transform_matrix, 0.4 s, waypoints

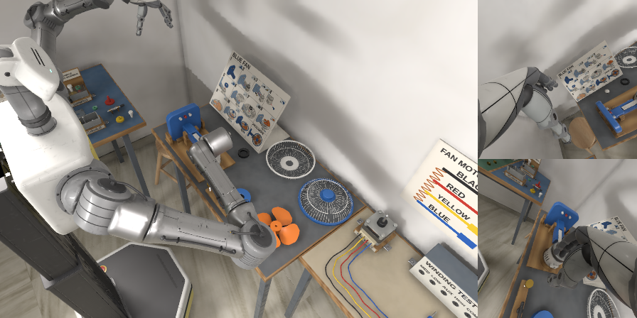R 485 -16 980, 0 0 -100, 27 96 0, 48, tips 13 19 134, 25 82 135, 6 85 136, -12 81 131. L 529 384 1314, 0 0 -100, -100 0 0, 104, tips 9 10 133, 25 -112 135, 7 -113 135, -11 -113 131. Base. Camera 103 -728 1959, 38 51 -77, 81 -58 1
right matrix: -0.963 0.270 0.003 0.485 0.270 0.963 -0.001 -0.016 -0.003 0.000 -1.000 0.980; gripper: 0.048; thumb: 0.013 0.019 0.134; index: 0.025 0.082 0.135; middle: 0.006 0.085 0.136; ring: -0.012 0.081 0.131
left matrix: 0.000 -1.000 -0.002 0.529 -1.000 0.000 -0.003 0.384 0.003 0.002 -1.000 1.314; gripper: 0.104; thumb: 0.009 0.010 0.133; index: 0.025 -0.112 0.135; middle: 0.007 -0.113 0.135; ring: -0.011 -0.113 0.131
base: 0.000 0.000 0.000

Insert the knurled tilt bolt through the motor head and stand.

right matrix: -0.996 0.093 -0.004 0.467 0.093 0.996 -0.003 -0.044 0.004 -0.003 -1.000 0.928; gripper: 0.037; thumb: 0.014 0.025 0.134; index: 0.025 0.077 0.135; middle: 0.006 0.079 0.136; ring: -0.012 0.078 0.131
left matrix: 0.000 -1.000 -0.002 0.529 -1.000 0.000 -0.002 0.384 0.002 0.002 -1.000 1.314
